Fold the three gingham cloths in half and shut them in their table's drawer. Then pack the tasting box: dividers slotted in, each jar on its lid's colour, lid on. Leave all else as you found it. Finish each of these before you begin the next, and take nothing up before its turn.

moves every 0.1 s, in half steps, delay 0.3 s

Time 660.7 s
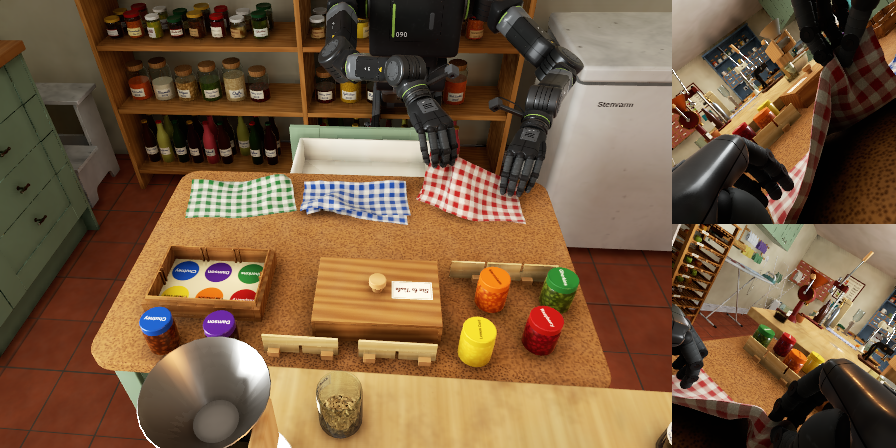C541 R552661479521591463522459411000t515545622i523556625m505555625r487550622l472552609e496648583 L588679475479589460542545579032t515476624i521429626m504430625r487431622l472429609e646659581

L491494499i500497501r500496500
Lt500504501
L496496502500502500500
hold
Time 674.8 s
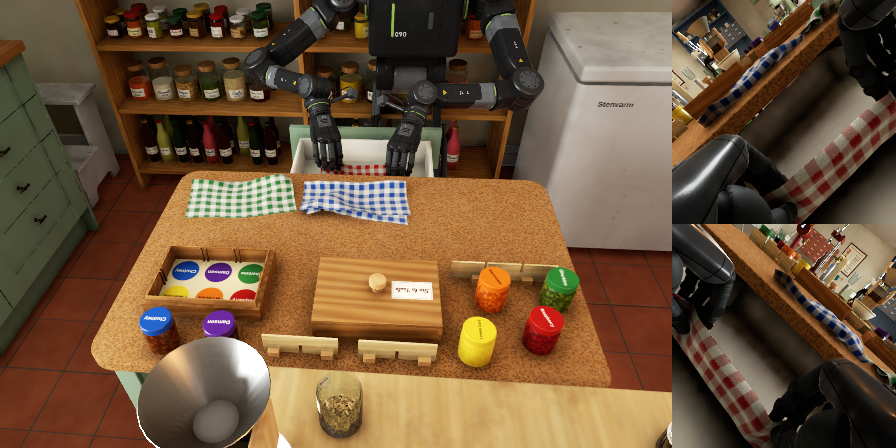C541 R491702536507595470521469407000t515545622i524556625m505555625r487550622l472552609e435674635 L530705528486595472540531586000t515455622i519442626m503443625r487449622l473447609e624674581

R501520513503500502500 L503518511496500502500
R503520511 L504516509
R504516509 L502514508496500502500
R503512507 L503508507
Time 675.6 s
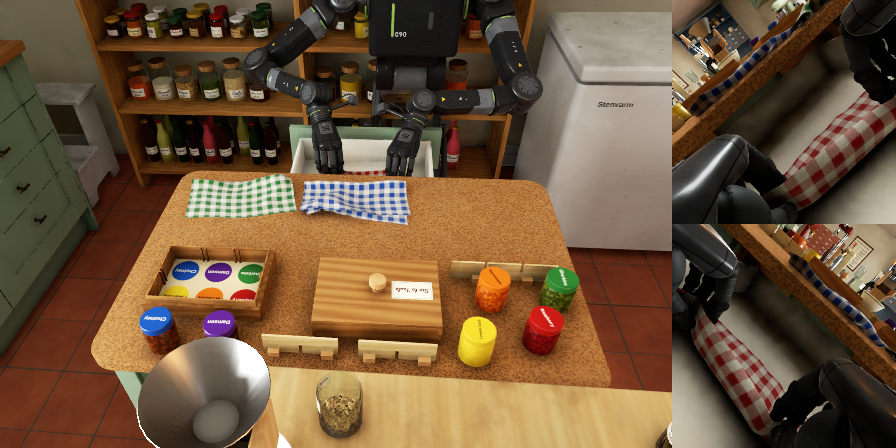C541 R491710540506596473521472406000t515545622i524556625m505555625r487550622l472552609e435676638 L530712531485594470540534585000t515455622i519442626m503443625r487449622l473447609e625679584

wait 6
R502498504 L502496504
R501498506t503518491i497487494m500494497r500502500l500502500 L503496507t503482492i501516494m501507497r500499500l500498500e502494497
R501496506t501503498i497496498m499500499r500507500l500505500 L504496509t501497499i502507498m501501499r500494500l500495500
R501496506t500493501i498500499m499502500r500507500l499507500 L501496510t500508502i502501499m501499500r500492500l501494500
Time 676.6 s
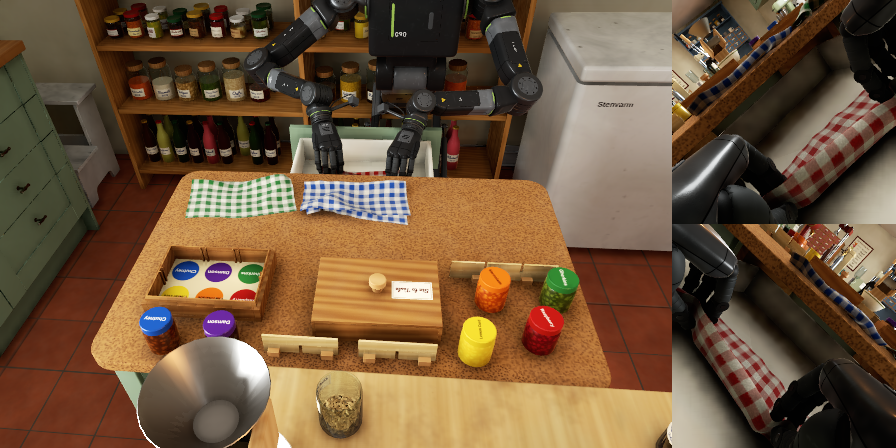C541 R491710540506596473521472406000t515545622i524556625m505555625r487550622l472552609e435676638 L530712531485594469540534585000t515455622i519442626m503443625r487449622l473447609e625679584

Rt500484502i498507500m500508500r500512500l500511500 L501496510t499515502i501494499m500493500r501493499l500492500
R501496506t500488503i499504500m500504501r500504500l500505500 L502496508t499511502i500497500m500498500r500496500l500495500
Rt500488502i499508501m500507501r500507500l500507500 L504496509t500511501i500493501m500494500r500493500l499492500
R502496504t500496500i500503500m500503500r500503500l500504500 Lt500503500i500498500m500498500r500495501l500495500
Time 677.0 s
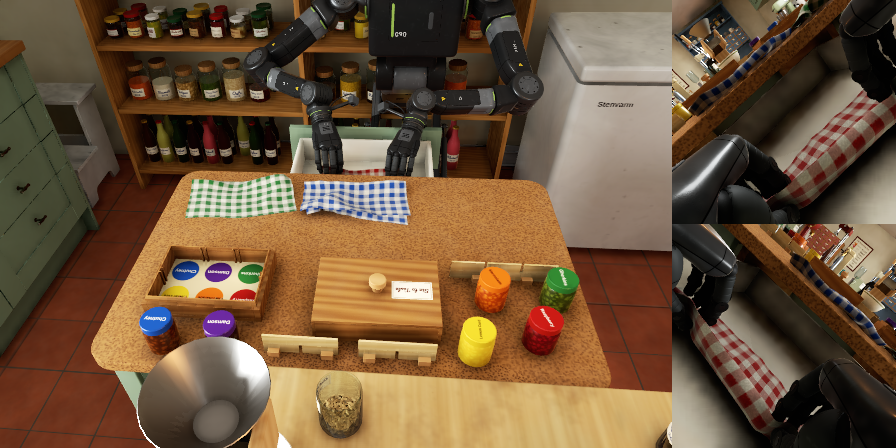C541 R491710540506596473521472406000t515543622i522557625m504556625r487556622l472557609e435676639 L530712532485594469540534585000t516457623i521442625m504442625r487444622l473443609e625678584

R502496504t500493500i500507500m500508500r500508500l501509500 L502496508t500507500i500493500m500492500r500491500l500492500
R502496504503500499500t500500499i500501500m500501500r500502500l501502500 L503494507t500501500i500498500m500498500r500498500l500498500
Rt500495500i500505500m500505500r500506500l500505500 L502494508t500506500i500494500m500494500r500494500l500494500
R502494504t500498500i500502500m500502500r500502500l500502500 L503494507501500498500t500502500i500498500m500499500r500498500l500498500
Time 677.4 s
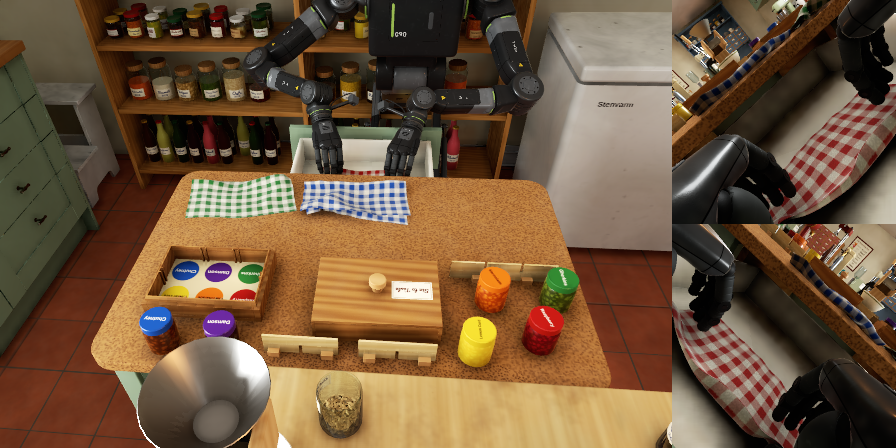C541 R491710541506596473521472406021t515529625i521564625m504564625r487564622l472566609e434676639 L530712534485594469540534585020t515471624i521436625m504436625r488436622l473434609e626678584

R502494504502500501500t500493500i500507500m500507500r500507500l500507500 L503494507t500507500i500493500m500493500r500493500l500492500
R502492504t500498500i500502500m500502500r500502500l500502500 L501492506503500499500t500502500i500498500m500498500r500498500l500498500
R502492501504498500500t500494500i500506500m500506500r500506500l500506500 L501492506503500499500t500507500i500493500m500493500r500493500l500493500
R502492501504498500500t500498500i500502500m500502500r500502500l500502500 L501492506504500498500t500502500i500498500m500498500r500498500l500499500
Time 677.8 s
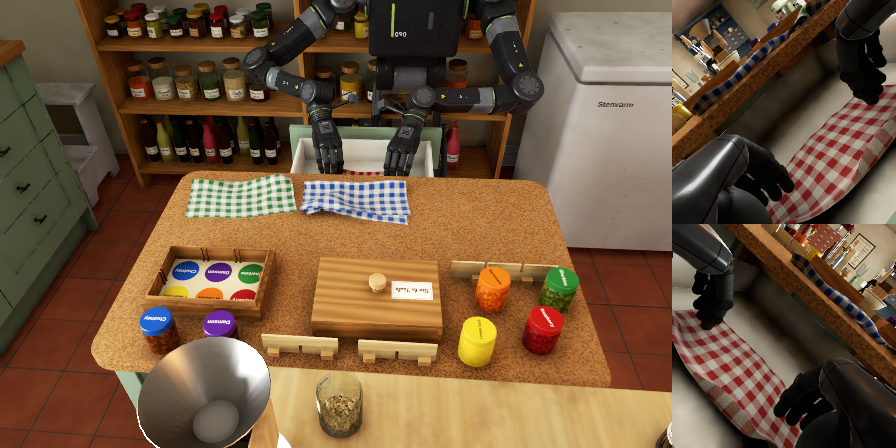C541 R491710542506596474521473406030t515525624i521569625m504569625r487570622l472572609e434675639 L530711535486594470540533585030t515476624i521431625m504431625r487430622l473428609e626678584

R502490501506500501500t500494500i500506500m500506500r500506500l500506500 L501492506504500498500t500507500i500493500m500493500r500493500l500493500
R503492502t500498500i500502500m500501500r500501500l500502500 L501490506506500499500t500502500i500499500m500499500r500498500l500498500
R504490500506500501500t500494500i500505500m500505500r500505500l500505500 L501490506506500499500t500507500i500494500m500494500r500494500l500493500
R502490501 L501490506504500498500r500495500
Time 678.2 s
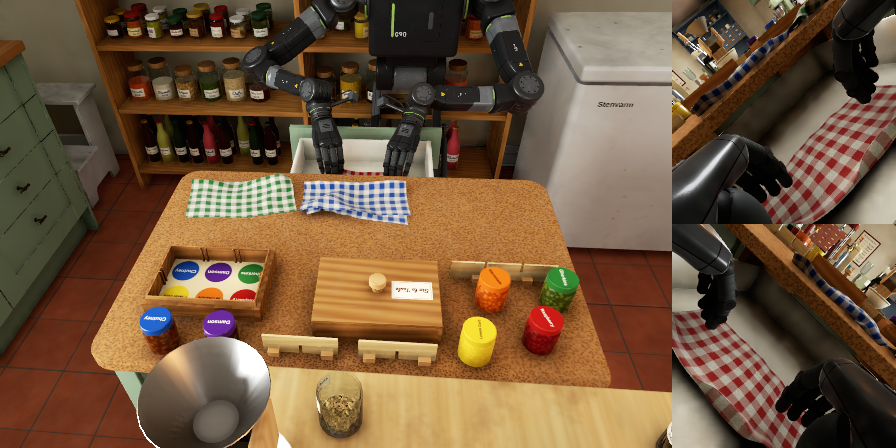C541 R491709542506597476522476405040t515520624i521574625m504575625r487575622l472577610e434674638 L530710536487595472540531586041t515481624i521425625m504425625r487424622l472423610e626678583

Lr500496500
R501496503502500501500 L502496501501500498500i500498500m500498500
hold
hold
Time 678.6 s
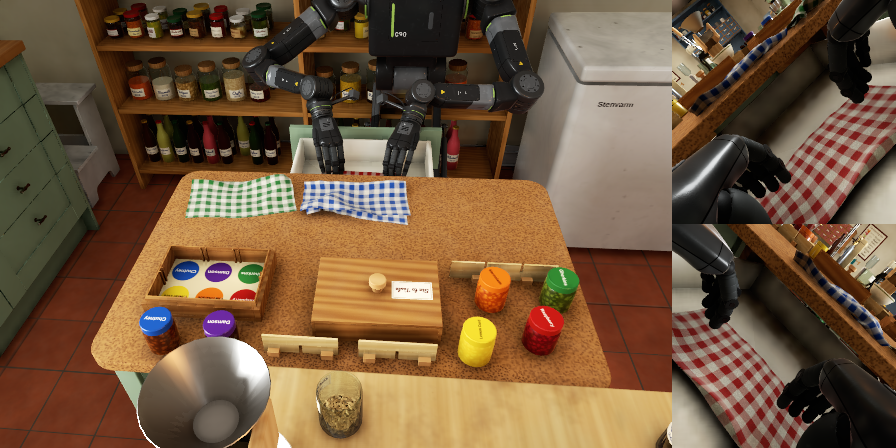C541 R491708542505598480522479405051t514514624i521579625m504580625r487580622l472582610e434674636 L530709536488596474541528587054t515488624i521419625m504419625r487418622l472415610e625677583

hold
R502490501 L502488501503500499500
R503480499502500501500 L502476501507500497500
R503466499504500500500 L500462500512500496500
R503458499506500501500 L500454500513502494500
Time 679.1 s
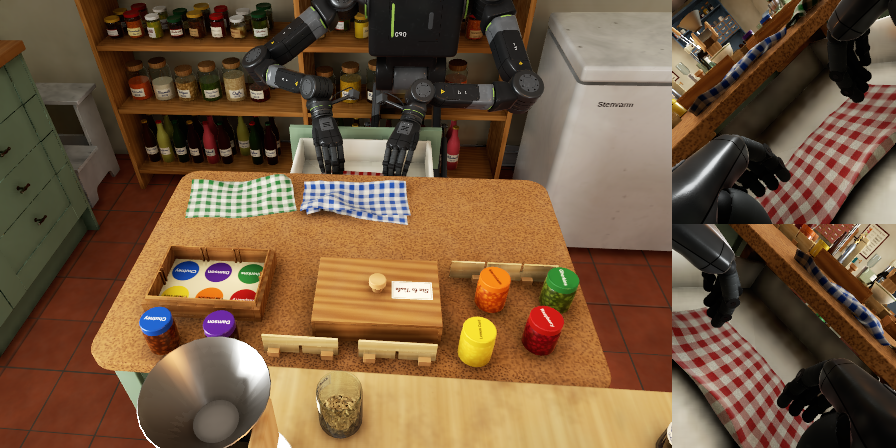C541 R491707542505598480522480405052t514513624i521580625m504580625r487581622l472582610e434673636 L530709536489596475541527587056t515489624i521418625m504418625r487417622l472415610e625676582

R502454501508500503500 L501450498513500494500e488460478
R502452501508500503500t501501500i500499500m500499500r500499500l500499500 L503448499513500494500t500498500i500502500m500502500r500502500l500501500
R502450501508500503500 L503448499512500496500t501495500m500501500l500502500
R500450500508500503500t500503500i500497500m500497500r500497500 L503448499510500495500t500497500i500502500m500502500r500502500l500500499
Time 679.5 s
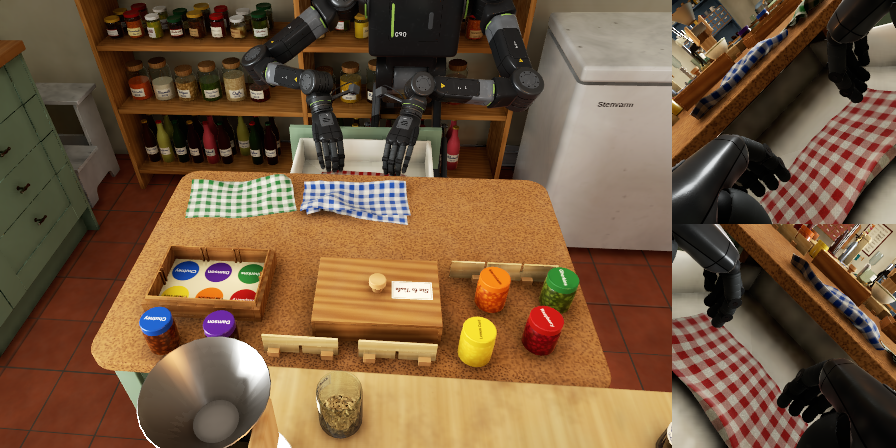C541 R491703542505598483522482404052t514513624i521580625m504580625r487581622l472582610e434672634 L530703536491598481542521588056t515489624i521418625m504418625r487417622l472415610e623672580

R498450499508500503500t500506500i500498500m500499500l500498500 L504448500509500496500t500496500i500502500r500503500l500503499
R495450497508500503500t500502500i500498500m500498500l500500499 L507448500509500496500t501488498i500507499m500504499r500505500l500505500
R493448496506500501500t500504500i500497500m500498500r500498500l500497500 L512448500507500497500t500497500i500505500m500505500l500504500
R492450495506500501500t501511498i500493499m500496499r500497500l500497500 L513452499507500497500t500496500i500503500m500503500r500504500l500504500
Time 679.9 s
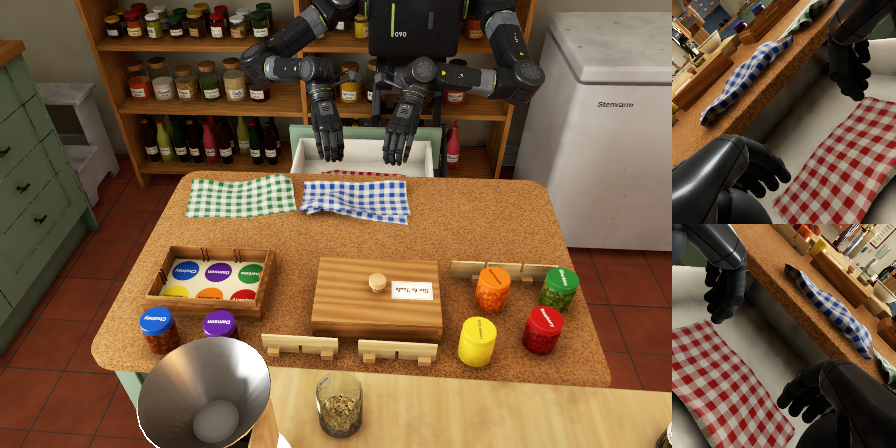C541 R491694542503599488522487403049t515514624i521579625m504579625r487579622l472581610e434668630 L531694536494599489542513590051t515485624i521420625m504419625r487419622l472417610e621666576

R492456497506500501500t500501500i500499500m500499500 L512458500t500489498i500507499m500505499r500502500
R494468499506500501500t500507499i500496499m500497499 L509468501504500498500t500501500i500501500m500501500
R498480499t499495501i500502501m500499501 L506482501m500501500
R500490500i500501500m500499500 Lm500500501
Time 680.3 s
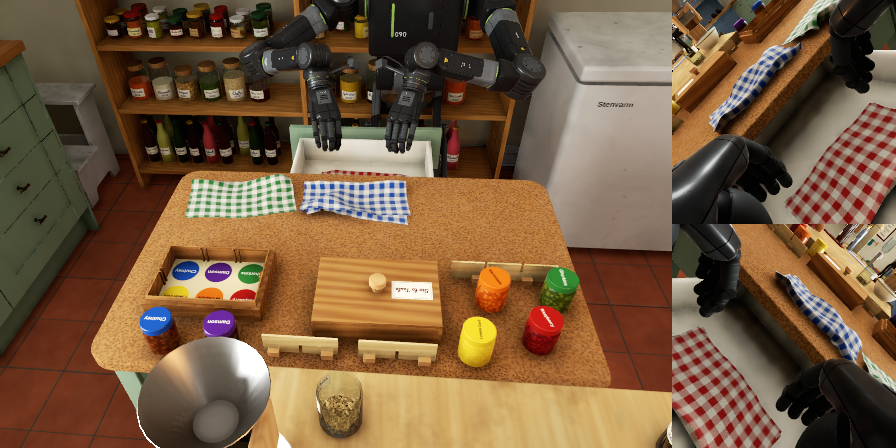C541 R489685541502600492522492403039t515521624i521574625m504576625r487576622l472579609e435664625 L532685536497600494543507590040t515479624i521425625m504424625r487424622l472422609e620660574

hold
hold
hold
hold
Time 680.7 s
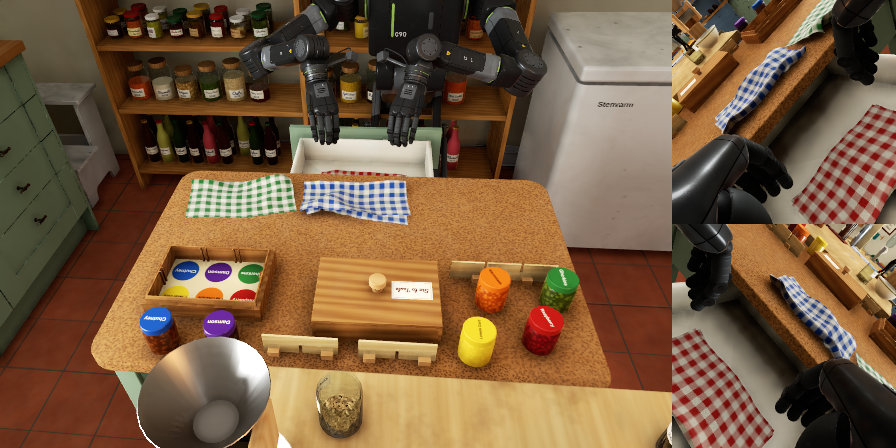C541 R488681541501600495522495403038t515521624i521574625m504574625r487575622l472577609e435662623 L533681536498600496543505590038t515479624i521426625m504425625r487425622l472423609e620658574

R503498502 L504498500 B500499500
R506498501 L506498501 B500498500
R511498502 L508498503 B501497500
R512498503 L510498504 B501496500
R513498501 L515498502 B501495500
R514498504 L517498503 B501494500
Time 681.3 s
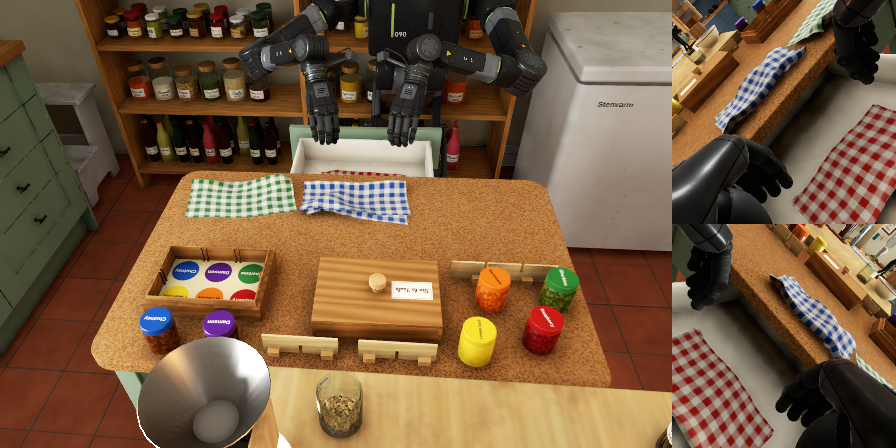C541 R488681541501600495522495403040t514519624i521574625m504574625r487575622l472577609e435662623 L533681536498600496543505590039t515480624i521426625m504426625r487425622l472423609e619658574

R517496503 L518496504e519496500 B502492500
R520496503 L520498503 B502491500
R520498503 L521498501 B502491500
R524496503 L524498503 B502490500
